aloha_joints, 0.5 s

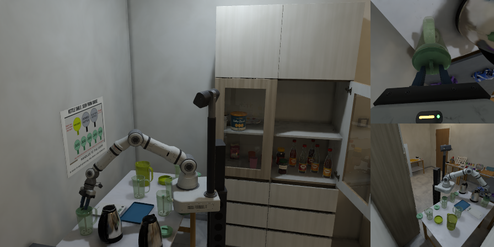R joints -4 53 81 31 32 -69, 755 107 193, 27 29 -92, -74 67 -1, 34. Torso joints 600. Base. Camera 244 1948 1255, -8 -96 -27, -100 9 -1
[-0.065, 0.931, 1.411, 0.545, 0.559, -1.202, 0.31, 0.600, 0.000, 0.000, 0.000]

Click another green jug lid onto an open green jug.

[-0.079, 0.850, 1.431, 0.454, 0.603, -1.057, 0.31, 0.600, 0.000, 0.000, 0.000]
